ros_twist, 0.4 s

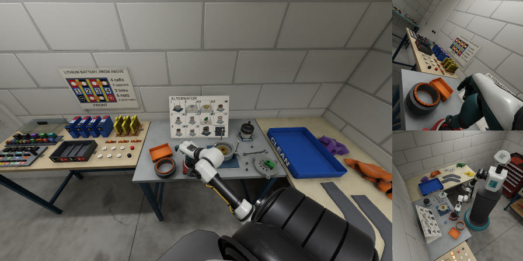R 474 -271 151, 46 8 -88, 87 17 47, 44, tips 15 5 124, 15 85 125, 6 43 74, -10 40 66, -21 39 59. Base. Head -37 41. Camera 57 -55 733, 60 -45 -66, -60 -80 0

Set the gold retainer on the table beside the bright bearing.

twist: {linear: {x: -0.035, y: -0.153, z: 0.037}, angular: {x: 0.00, y: 0.28, z: -0.66}}
gripper: {position: 0.044}
thumb: {thumb_x: -0.002, thumb_y: -0.011, thumb_z: 0.000}
index: {index_x: 0.000, index_y: 0.020, index_z: 0.000}
middle: {middle_x: 0.000, middle_y: 0.000, middle_z: 0.004}
ring: {ring_x: -0.003, ring_y: 0.000, ring_z: 0.003}
little: {little_x: -0.001, little_y: 0.000, little_z: 0.002}
cmd_vel: {linear: {x: 0.000, y: 0.000}, angular: {z: 0.000}}
head: {pan: 0.00, tilt: 0.00}
